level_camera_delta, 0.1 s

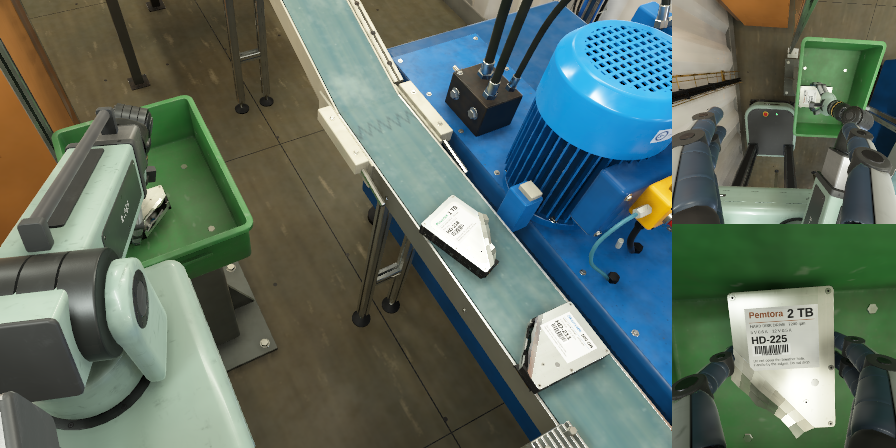R -377 875 607, -25 96 -12, -45 0 89, 95, tips 0 -56 146, 12 56 147, -12 56 147. L -530 458 598, 0 100 0, 89 0 45, 126, tips 0 75 145, 12 -74 147, -12 -74 147. Camera 1523, 4 82 57, 100 -5 0

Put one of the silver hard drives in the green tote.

R500518500500500500485t500537496i500471499m500470499 L500500500
